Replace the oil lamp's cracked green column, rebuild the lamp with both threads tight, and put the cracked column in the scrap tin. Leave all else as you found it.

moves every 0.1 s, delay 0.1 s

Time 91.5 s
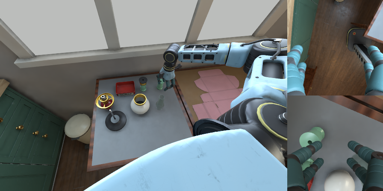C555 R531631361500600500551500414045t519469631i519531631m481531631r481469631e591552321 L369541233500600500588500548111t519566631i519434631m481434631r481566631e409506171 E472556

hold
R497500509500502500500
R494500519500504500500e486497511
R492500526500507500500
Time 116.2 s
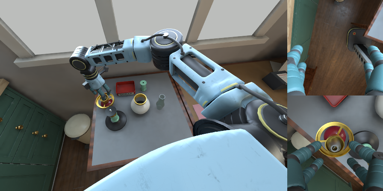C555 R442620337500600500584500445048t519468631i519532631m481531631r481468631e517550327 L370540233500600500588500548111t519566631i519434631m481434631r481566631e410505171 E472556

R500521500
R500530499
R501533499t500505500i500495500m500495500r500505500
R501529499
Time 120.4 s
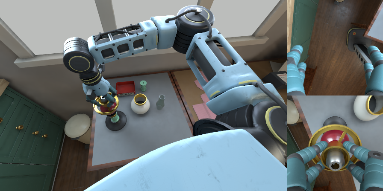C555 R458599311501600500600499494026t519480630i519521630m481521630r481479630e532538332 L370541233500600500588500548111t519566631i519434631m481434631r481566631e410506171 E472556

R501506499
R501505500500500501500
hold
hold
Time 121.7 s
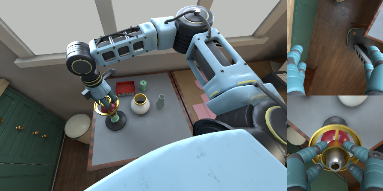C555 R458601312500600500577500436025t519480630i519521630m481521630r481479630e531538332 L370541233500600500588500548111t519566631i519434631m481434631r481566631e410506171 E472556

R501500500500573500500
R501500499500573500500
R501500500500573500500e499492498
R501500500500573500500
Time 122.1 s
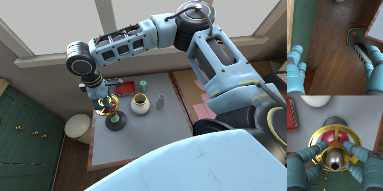C555 R458601312500600500506500400025t519479630i519521630m481521630r481479630e531535331 L370541233500600500588500548111t519566631i519434631m481434631r481566631e410506171 E472556

R501500500501573500500
R501500500500574500500e498491497
R501500500500574500500
R501500500500574500500i501481493m501481493r501519493
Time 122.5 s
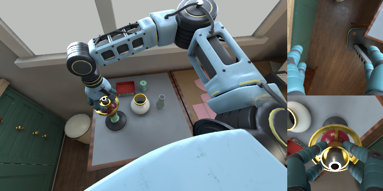C555 R458601312500600500431500427025t519479630i519521630m481521630r481479630e531533331 L370541233500600500588500548111t519566631i519434631m481434631r481566631e410506171 E472556

R501500500500573500500e499491497
R501500500500573500500
R501500500500573500500e498489496
R501500500500573500500
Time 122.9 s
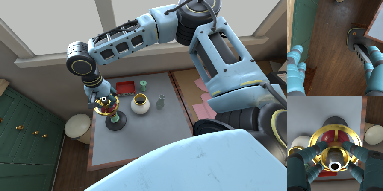C555 R458601312500600500400500501025t519479630i519521630m481521630r481479630e530530330 L370541233500600500588500548111t519566631i519434631m481434631r481566631e410506171 E472556

R501500499500573500500e497488495
R502500499500573500500
R501500499500574500500e497487494
R501500499500574500500
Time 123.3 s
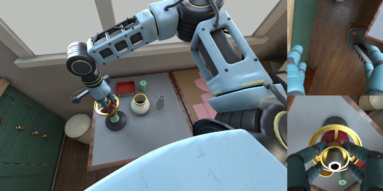C555 R458601312500600500433500574025t519479630i519521630m481521630r481479630e530526328 L370541233500600500588500548111t519566631i519434631m481434631r481566631e410506171 E472556

R501500499500574500500e496487493
R501500499500573500500
R501500499500571500500e496486492
R501500499500562500500t499511496i501481492m501481493r501520492
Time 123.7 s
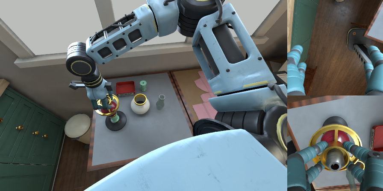C555 R458601311500600500509500600025t519479630i519521630m481521630r481479630e529522326 L370541233500600500588500548111t519566631i519434631m481434631r481566631e410506171 E472556

R501501499500549500500t499508497i501486495m501486495r501515495
R501500499500531500500t500503500i500495499m500495499r500505499
Rt500499500i500501500m500501500r500499500
R502499500t500497500i500503500m500503500r500497500
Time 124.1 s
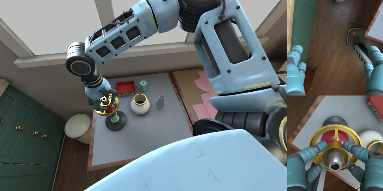C555 R458602311500600500563500578026t519479630i519521630m481521630r481479630e528519324 L370541233500600500588500548111t519566631i519434631m481434631r481566631e410506171 E472556

R502499500500499500500t500495500i500504500m500504500r500495500
R502499500500486500500t500490500i500509500m500509500r500490500
R502499500500471500500t500490500i500510500m500510500r500489500e500504502
R502500500500454501500t500494501i500507501m500506501r500493501
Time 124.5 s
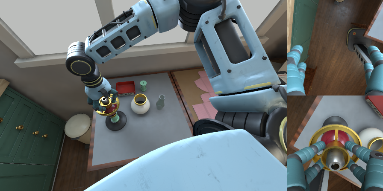C555 R458601312501600500564500577036t519474630i519526630m481526630r481474631e528519324 L370541233500600500588500548111t519566631i519434631m481434631r481566631e410506171 E472556

R502500500500440501500i500503501r500498501
R501500499500432501500e504514508
R501499500500429500500r500501500
R501499500500428500500
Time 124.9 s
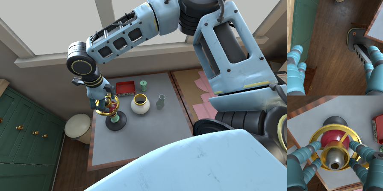C555 R458601312500600500510500599049t519468631i519533631m481532631r481467631e530522326 L370541233500600500588500548111t519566631i519434631m481434631r481566631e410506171 E472556

R501499500500427500500e502513506
R502500500500427500500
R502500499500427500500e501510504
R502500500500427500500
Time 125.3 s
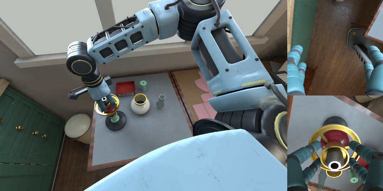C555 R458601312500600500434500576049t519468631i519532631m481532631r481468631e530526328 L370541233500600500588500548111t519566631i519434631m481434631r481566631e410506171 E472556

R501500499500427500500
R501500500500427500500e500509503
R501500499500427500500
R501499500500427500500
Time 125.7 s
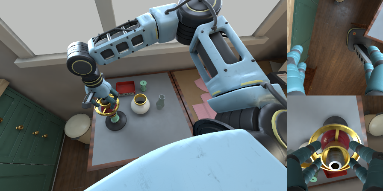C555 R458601312500600500400500504049t519468631i519532631m481532631r481468631e531530330 L370541233500600500588500548111t519566631i519434631m481434631r481566631e410506171 E472556

R502499499500426500500e501510503
R502499499500426500500
R502500499500427500500e500508502
R501500500500427500500
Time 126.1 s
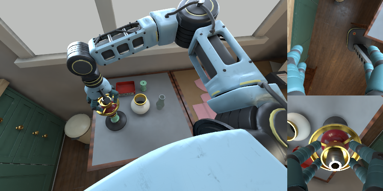C555 R458601312500600500430500429048t519468631i519532631m481532631r481468631e531533331 L370541233500600500588500548111t519566631i519434631m481434631r481566631e410506171 E472556

R501500500500427500500e501507502
R501500500500427500500
R502500500500427500500e499506501
R502500499500427500500
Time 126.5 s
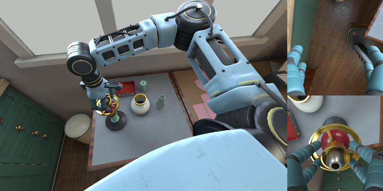C555 R458601312500600500504500400048t519468631i519532631m481532631r481468631e531536331 L370541233500600500588500548111t519566631i519434631m481434631r481566631e410506171 E472556

R502499499500427500500
R501499499500427500500e500506501
R501499500500428500500t500505500i500495500m500495500r500505500
R501500499500438501500
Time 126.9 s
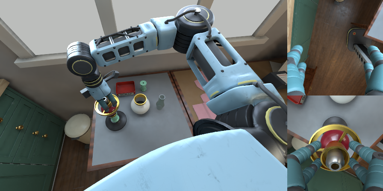C555 R458601312501600500576500435048t519468631i519532631m481532631r481468631e531538332 L370541233500600500588500548111t519566631i519434631m481434631r481566631e410506171 E472556

R502500499500451501500t500510500i500489500m500489500r500511500
R502500500500469500500t500506500i500494500m500494500r500506500e500500500
R502499500500483500500t500505499i500492498m500492498r500508498
Rt500505500i500495500m500495500r500501500
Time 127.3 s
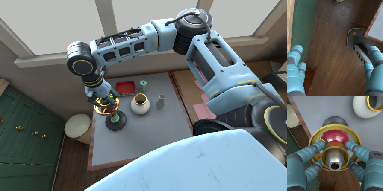C555 R458601311500600500599500489032t519476631i519524631m481524631r481476631e532539332 L370541233500600500588500548111t519566631i519434631m481434631r481566631e410506171 E472556

Rt499500500i500495500m500499500
Rt499505499i500493498m500492498r500508498
Rt500510496i500485494m500484494r500518494
Rt500515494i500479491m500478491r500524491
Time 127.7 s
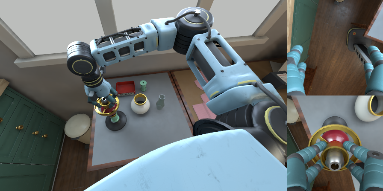C555 R458601312500600500600500495028t519478631i519522631m481522631r481477631e532539332 L370541233500600500588500548111t519566631i519434631m481434631r481566631e410506171 E472556

Ri500479492m500478491r500524491
Rt500509498i500486496m500485495r500516495
hold
Ri500486495
Rt499509497
hold
R502498499
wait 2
R501498499500514500500
R501498499500529500500
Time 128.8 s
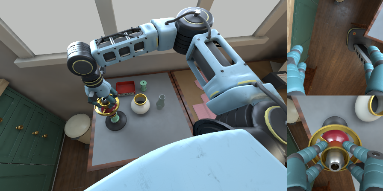C555 R458601311500600500600500495026t519479631i519521631m481521631r481478631e532539332 L370541233500600500588500548111t519566631i519434631m481434631r481566631e410506171 E472556

R502498499500547500500
R502498499500560500500e499495499
R501498499500568500500t500510497i500484495m500483494r500517494
R501498499501571500500t500511496i500482493m500481493r500519493e499491498
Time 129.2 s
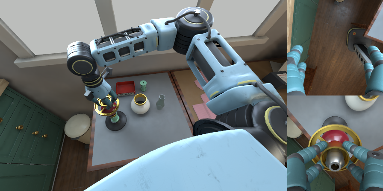C555 R458601311500600500589500454026t519479631i519521631m481521631r481478631e532538332 L370541233500600500588500548111t519566631i519434631m481434631r481566631e410506171 E472556

R501498499501573500500t500513496i500480493m500479492r500522492
R501498499500573500500t500513495i500479492m500478491r500523491e499491498
R501498500500573500500
R501498500500573500500
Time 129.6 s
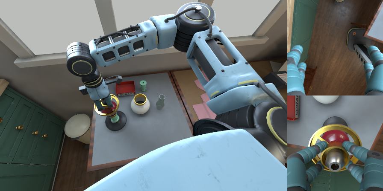C555 R458601311500600500528500404025t519480630i519521631m481521631r481478631e531536331 L370541233500600500588500548111t519566631i519434631m481434631r481566631e410506171 E472556

R502498500500574500500e500491498
R502498500500574500500
R502498500500573500500
R502498500500573500500e499490497
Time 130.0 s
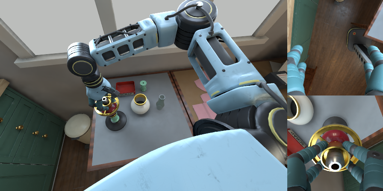C555 R458602311500600500449500414025t519480630i519521631m481521631r481479631e531534331 L370541233500600500588500548111t519566631i519434631m481434631r481566631e410506171 E472556

R502498500500573500500
R502498500500574500500
R502498500500574500500e497489496
R502498500500573500500
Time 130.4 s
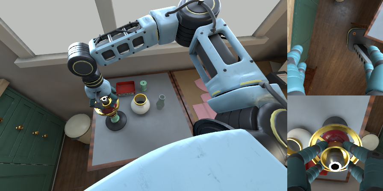C555 R458602311500600500402500479025t519480630i519521631m481521631r481479631e531531330 L370541233500600500588500548111t519566631i519434631m481434631r481566631e410506171 E472556

R502498500500573500500
R502498500500573500500e497489495
R502498500500574500500
R502498500500574500500e497485493
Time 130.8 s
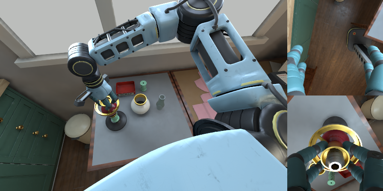C555 R458602311500600500418500557025t519480630i519521631m481521631r481479631e531528329 L370541233500600500588500548111t519566631i519434631m481434631r481566631e410506171 E472556

R502498499500573500500
R502498499500573500500
R502498499500573500500e496485492
R502498499500572500500
